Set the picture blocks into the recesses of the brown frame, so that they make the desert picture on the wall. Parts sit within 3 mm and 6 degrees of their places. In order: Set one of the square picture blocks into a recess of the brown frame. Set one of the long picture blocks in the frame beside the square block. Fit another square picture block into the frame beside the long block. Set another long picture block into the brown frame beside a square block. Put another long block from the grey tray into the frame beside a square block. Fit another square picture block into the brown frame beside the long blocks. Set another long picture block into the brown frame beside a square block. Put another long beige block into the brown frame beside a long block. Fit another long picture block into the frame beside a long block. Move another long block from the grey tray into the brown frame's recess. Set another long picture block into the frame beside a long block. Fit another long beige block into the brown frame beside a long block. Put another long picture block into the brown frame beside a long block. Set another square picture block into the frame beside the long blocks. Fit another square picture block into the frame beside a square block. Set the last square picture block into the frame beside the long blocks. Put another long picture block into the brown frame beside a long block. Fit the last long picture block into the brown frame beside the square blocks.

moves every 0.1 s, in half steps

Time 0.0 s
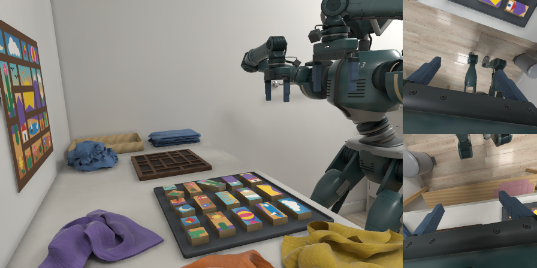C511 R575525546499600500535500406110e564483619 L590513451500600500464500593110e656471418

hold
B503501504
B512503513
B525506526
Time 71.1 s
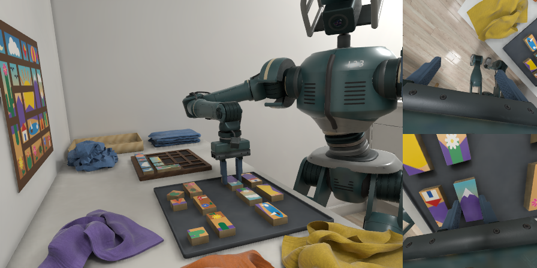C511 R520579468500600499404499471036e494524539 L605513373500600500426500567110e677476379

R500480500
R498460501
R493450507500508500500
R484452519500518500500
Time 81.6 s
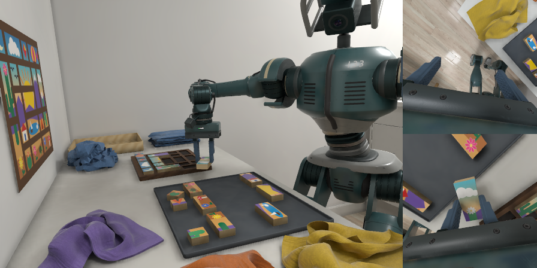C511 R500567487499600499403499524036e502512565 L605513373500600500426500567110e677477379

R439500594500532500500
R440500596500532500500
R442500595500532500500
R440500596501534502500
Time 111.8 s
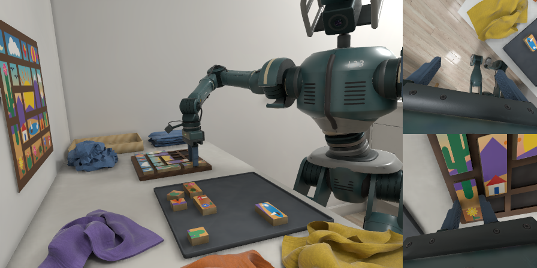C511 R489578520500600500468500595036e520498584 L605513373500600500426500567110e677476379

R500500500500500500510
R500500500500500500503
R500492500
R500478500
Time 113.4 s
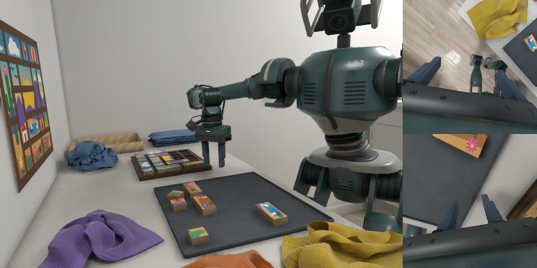C511 R508568477499600500418499557047e496519551 L605513373500600500426500567110e677476379

R545500400499464498500
R545500400497462500500
R546502399498462501500
R545500397500462500500
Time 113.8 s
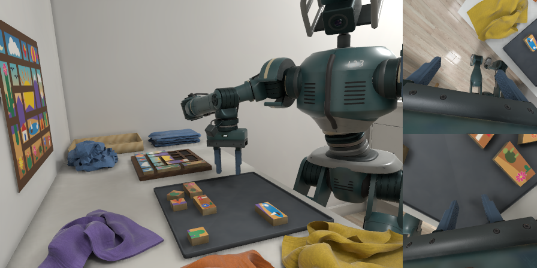C511 R518569456499600500405499532047e493526525 L605513373500600500426500567110e677476379

R546500399500462500500
R545500400497462500500
R545504400497462500500
R544508399500464500500
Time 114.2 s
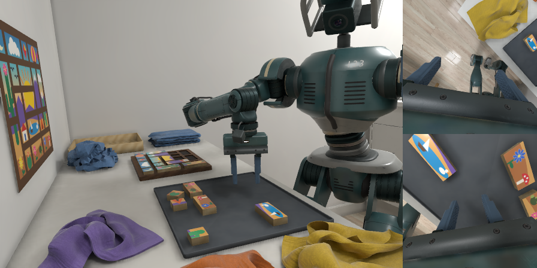C511 R527569434500600500400500505047e497528501 L605513373500600500426500567110e677476379

R543514404500464500500
R539520416497462500500
R528524436497466500500
R518522456497474500500
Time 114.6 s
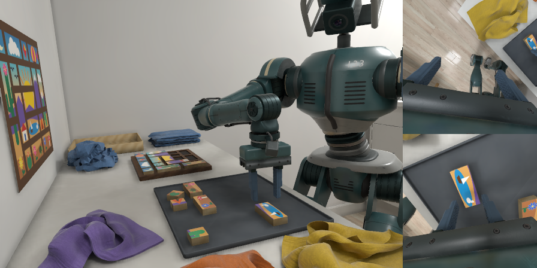C511 R536573416500600500402500478047e505528484 L605513373500600500426500567110e677476379

R508514477498482501500
R504506492
hold
hold
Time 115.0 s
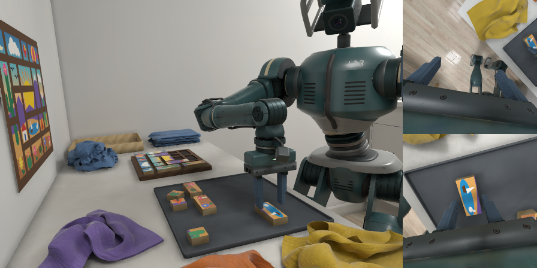C511 R537574413499600499405499470047e506528482 L605513373500600500426500567110e677476379

R500510500
R500518500
R500522500
R500520500500500500485
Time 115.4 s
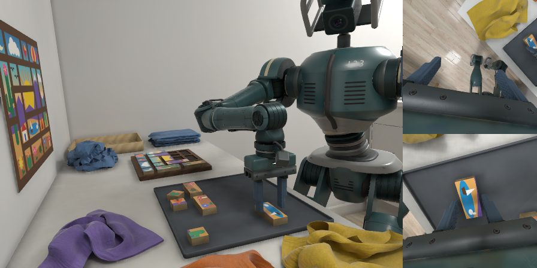C511 R537577413499600499404499470047e507529482 L605513373500600500426500567110e677476379

R500514500
R500508500
hold
hold
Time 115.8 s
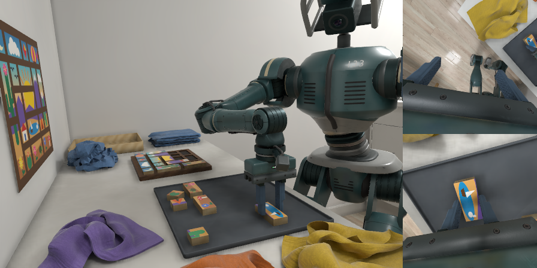C511 R537579413499600499404499470036e507530482 L605513374500600500426500567110e677476379

R500482500502500499495
R498462501
R496448508
R489452522
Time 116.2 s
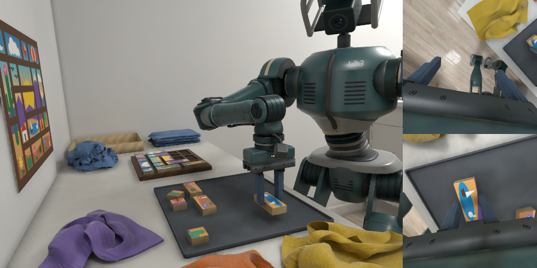C511 R536571415500600500404500470036e506527482 L605513373500600500426500567110e677476379

R479460544
R469474563500500500500
R461488581
R456496594
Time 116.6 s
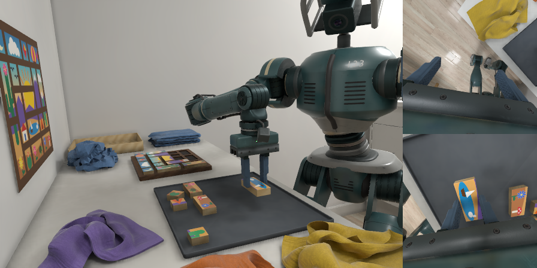C511 R529566429499600499404499470036e499525494 L605513373500600500426500567110e677476379

R454500598
R454500598
R456500597
R454502598
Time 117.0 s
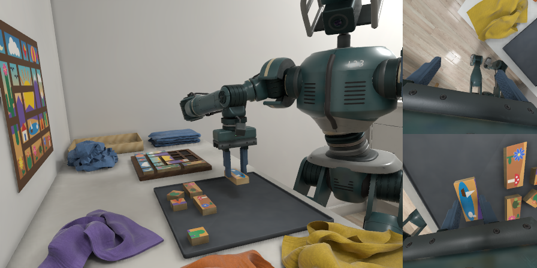C511 R520567450499600499405499470036e493524516 L605513373500600500426500567110e677476379

R454500598
R455500595
R455500595
R454500598500498500500
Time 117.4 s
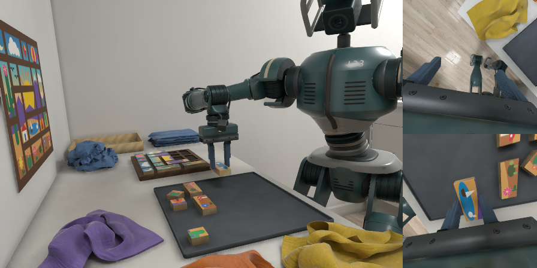C511 R511567468499600499404499470036e494521541 L605513373500600500426500567110e677476379

R454500598
R455500595
R453500597
R456500597
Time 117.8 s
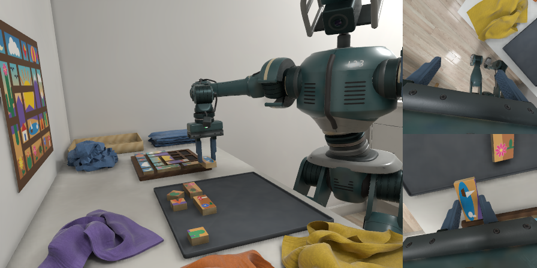C511 R500567491499600499405499469036e502512564 L605513373500600500426500567110e677476379

R454498598
R454500598
R453500597
R454500598e563466556
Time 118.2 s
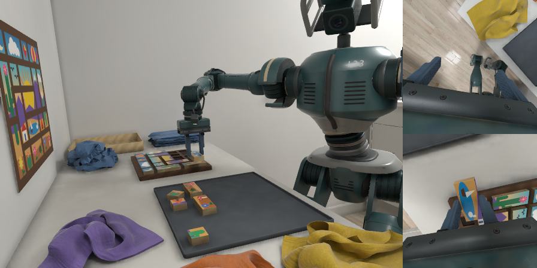C511 R492567510499600499405499469036e516501581 L605513373500600500426500567110e677476379

R454500598e558474545
R454500598e554472535
R455500595501498502500e548472527
R455500595e542480522
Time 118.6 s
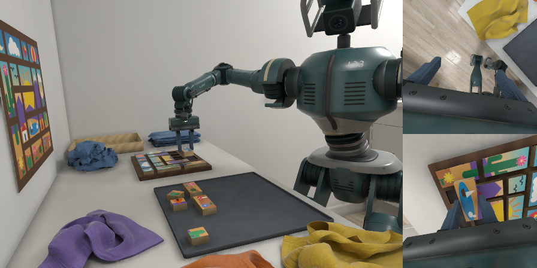C511 R481567533499600499405499469036e527495589 L605513373500600500426500567110e677477379

R459506588
R464516574
R475526552
R485530530
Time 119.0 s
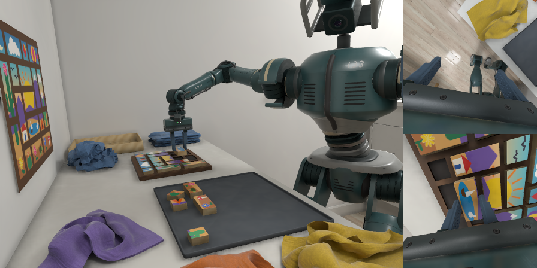C511 R474571547499600499405499469036e532493591 L605513373500600500426500567110e677477379

R493530515
R498524504
R500514500
hold
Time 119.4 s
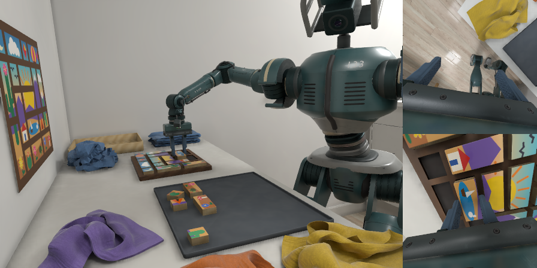C511 R474575548499600500405499468036e531494590 L605513373500600500426500567110e677477379

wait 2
R500502500
R500506500
R500510500
R500510500
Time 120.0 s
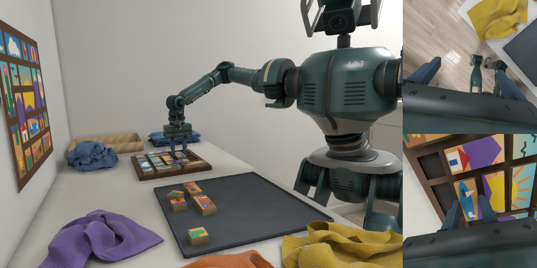C511 R474576548499600500405499468036e530494590 L605513373500600500426500567110e677477379

R500510500
R500510500
hold
hold
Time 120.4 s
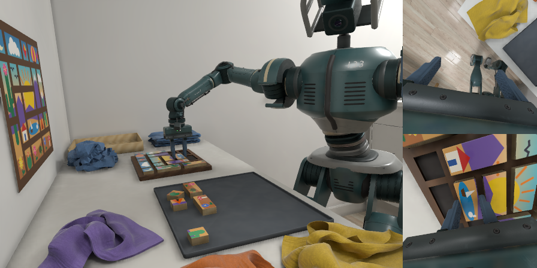C511 R474578548499600500405499469036e530494590 L605513373500600500426500567110e677477379

hold
R500500500500500500510
R500500500500500500503
R500492500
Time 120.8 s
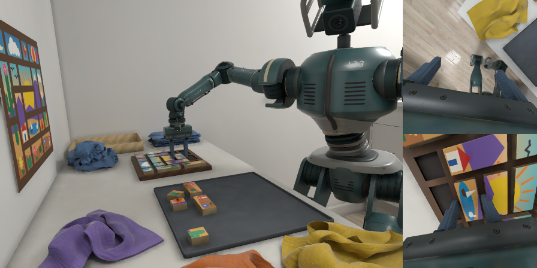C511 R474578548499600500405499469044e530494590 L605513373500600500426500567110e677477379

R499478498
R500466493
R501462484
R502468464500500500508
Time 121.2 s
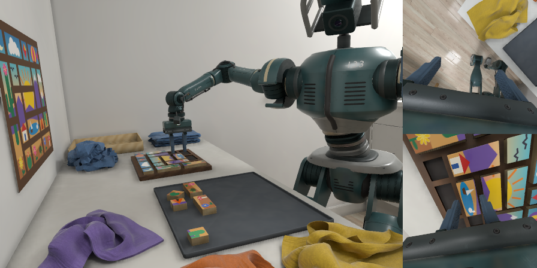C511 R474572547499600500405499469039e531493590 L605513373500600500426500567110e677477379

R505478441e475518488
R506488418
R505494403
R507500395
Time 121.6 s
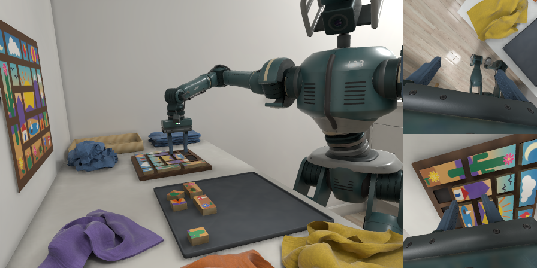C511 R475568531499600500405499469047e523498586 L605513373500600500426500567110e677476379

R507502392
R507502392
R507500392
R506500391499502498500
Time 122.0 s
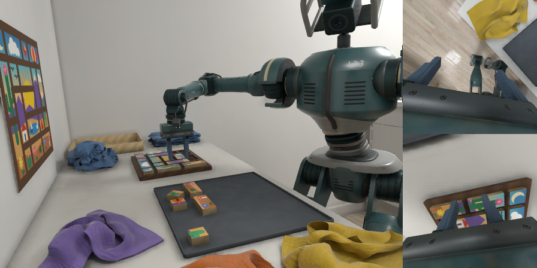C511 R476568508499600500405499469047e510506575 L605513373500600500426500567110e677476379

R505500392
R506500393
R507500392e453532408
R507500392
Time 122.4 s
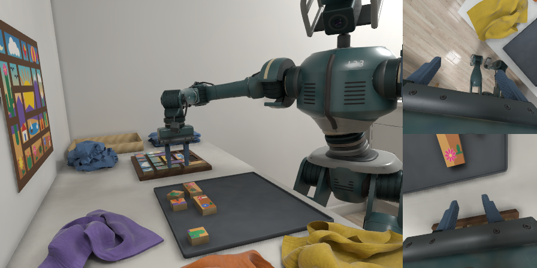C511 R478568482500600499405500470047e498515557 L605513373500600500426500567110e677476379

R506500393
R506502393
R507500392
R507502392
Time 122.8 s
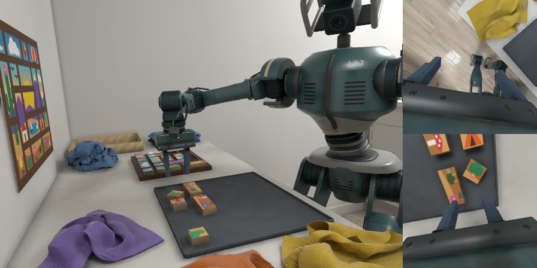C511 R479568459500600500405500470047e492520536 L605513373500600500426500567110e677476379

R506508393500502500500
R505516399
R507522409
R505522431
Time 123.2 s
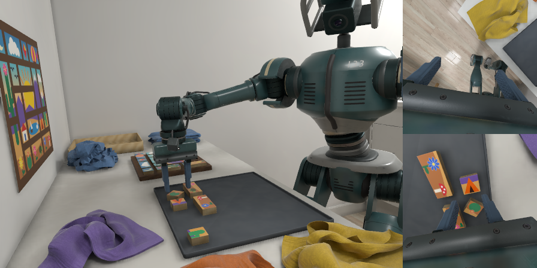C511 R481572438500600500404500471047e493523514 L605513373500600500426500567110e677476379

R502520454
R500516476
hold
R500502497
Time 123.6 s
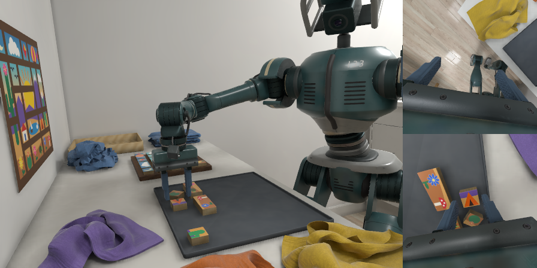C511 R481575434500600500404500470047e494524508 L605513373500600500426500567110e677476379

hold
R500500500
R500504500
R500512500
R500520500
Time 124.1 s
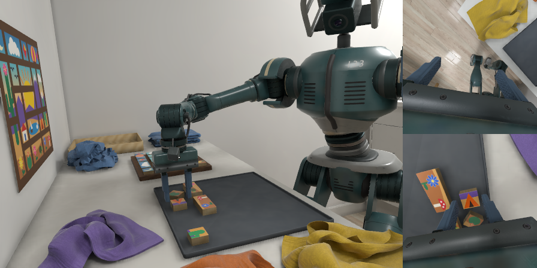C511 R481576434500600499404500471047e494525508 L605513373500600500426500567110e677476379

R500522500
R500518500500500500485
R500510500
R500504500
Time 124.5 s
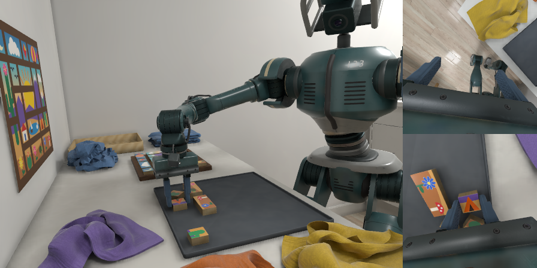C511 R481579434500600499404500471037e495526508 L605513373500600500426500567110e677476379

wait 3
R500500500500500500495
hold
hold
R500480500
R500460503500502500500
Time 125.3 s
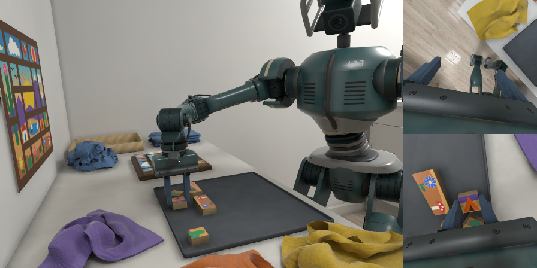C511 R481578434500600500404500470036e494526508 L605513373500600500426500567110e677476379

R498448511500508500500
R498454526500516500500
R496464549500524500500
R491476575500532500500
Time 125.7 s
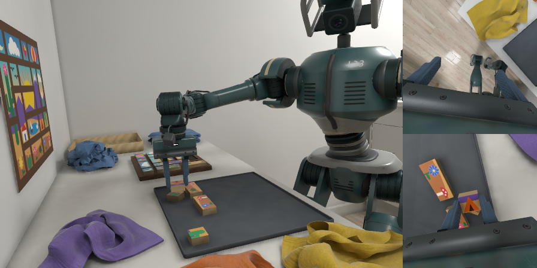C511 R480568441499600499401499484036e493522513 L605513373500600500426500567110e677476379

R490488597502534499500
R490496607502534499500
R489500613502534499500
R489500613502534499500
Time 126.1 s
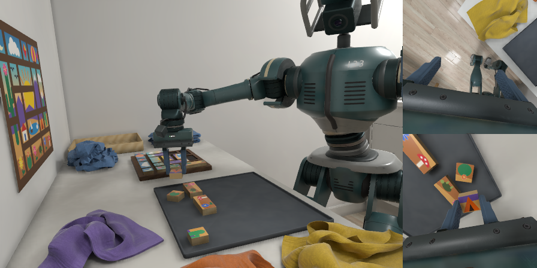C511 R478567464499600500400499509036e492521535 L605513373500600500426500567110e677476379

R489500613500536500500
R490500612500534500500
R489500613502534499500
R487500614502534499500
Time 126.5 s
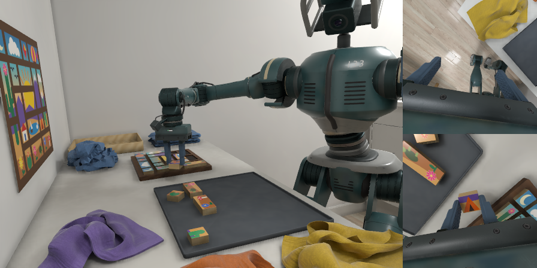C511 R475567488499600500406500535036e498515557 L605513373500600500426500567110e677476379

R489500613500534500500
R489500613500534500500
R489500613500536500500
R488500611500534500500
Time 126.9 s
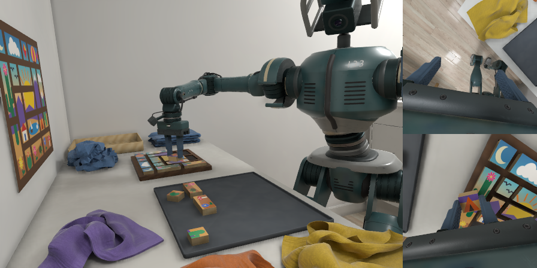C511 R473567512499600499418499557036e510506575 L605513373500600500426500567110e677476379

R489500613502534499500
R489500613502534499500e558462547
R489500613500534500500e560468544
R487500614500536500500
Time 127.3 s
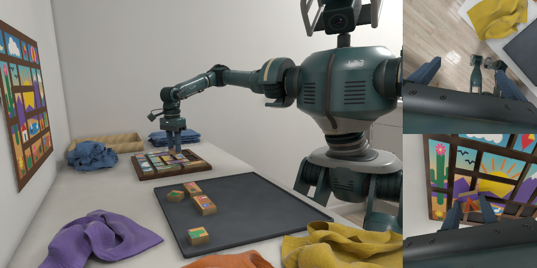C511 R471567537499600500435500576036e523497586 L605513373500600500426500567110e677476379

R487500614500536500500
R486500610500534500500
R490508600501534502500
R492516586503534500500
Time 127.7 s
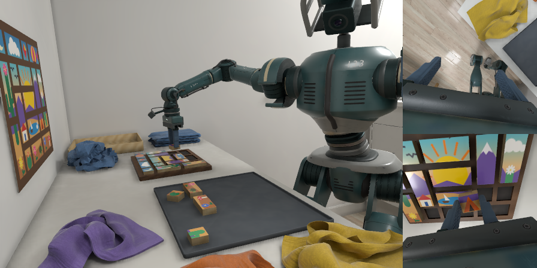C511 R468568559499600500457500590036e532492591 L605513373500600500426500567110e677476379

R495524562502528499500
R496530539500520500500
R497530517501510502500
R500524503e498510501
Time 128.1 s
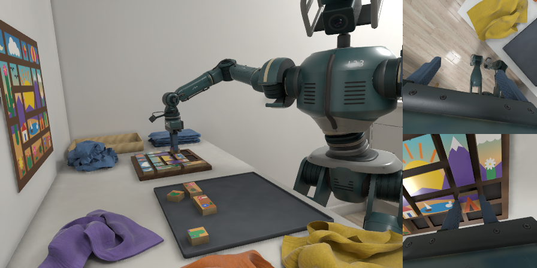C511 R468574566499600500468499595036e533491591 L605513373500600500426500567110e677476379

R502514499
hold
R500500500
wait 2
R500504500499500498500
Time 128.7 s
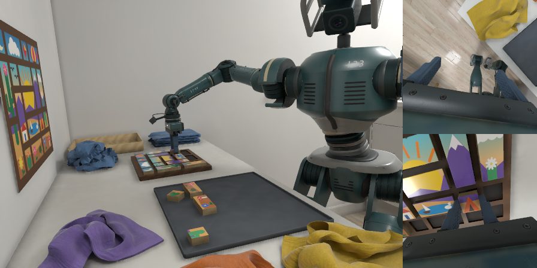C511 R468575566499600500468499595036e533492591 L605513373500600500426500567110e677476379

R500508500
R500510500
R500510500
R500510500
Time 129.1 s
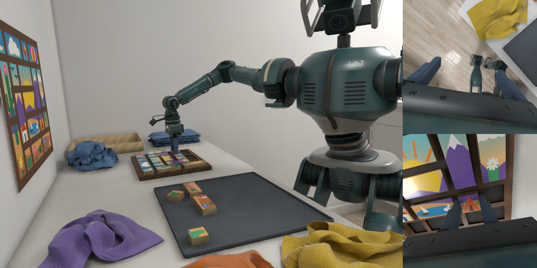C511 R468577566500600500468500595036e532493591 L605513373500600500426500567110e677476379

R500508500
R500506500
hold
hold
R500500500500500500510
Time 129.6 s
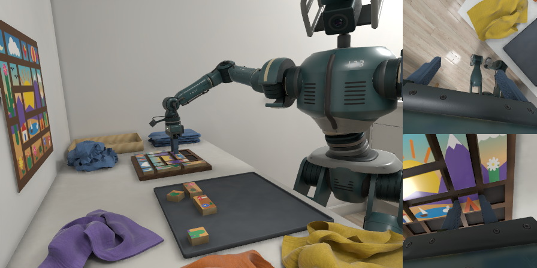C511 R468578566500600500468500595036e532493591 L605513373500600500426500567110e677476379

R500500500500500500503
R499492498
R499478498
R501466494
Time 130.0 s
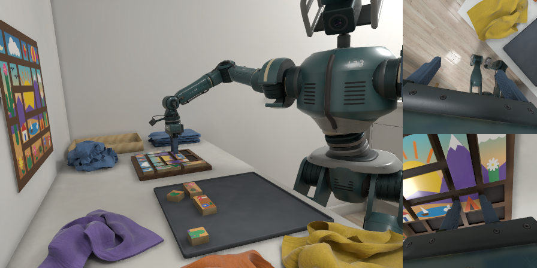C511 R467576566500600500468500595039e532493591 L605513373500600500426500567110e677476379

R504462485
R505466465498500501508
R507476441500500503500
R513486418500500503500
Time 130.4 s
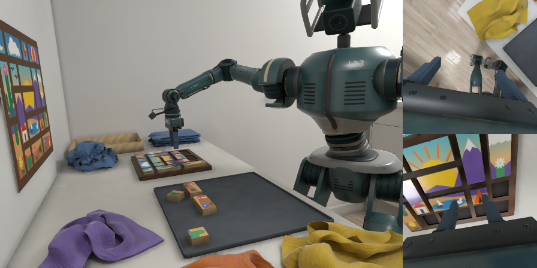C511 R468570561499600499468500595047e533491591 L605513373500600500426500567110e677476379

R516496401500502503500
R516500394500502503500e465522485
R516500391498500504500
R515500389
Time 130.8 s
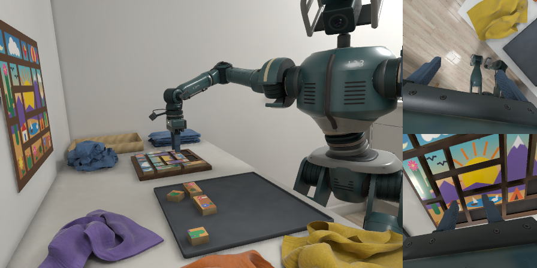C511 R472568537496600499469500595047e526495588 L605513373500600500426500567110e677476379

R516500391498500504500
R516500391
R516500391498500504500
R516500391
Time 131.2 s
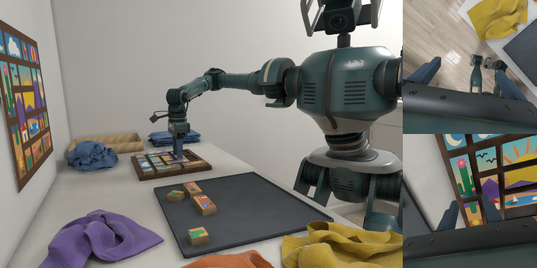C511 R475568513493600498469500595047e514502580 L605513373500600500426500567110e677476379

R516500391498500504500
R516500391
R516500391498500504500
R515500392
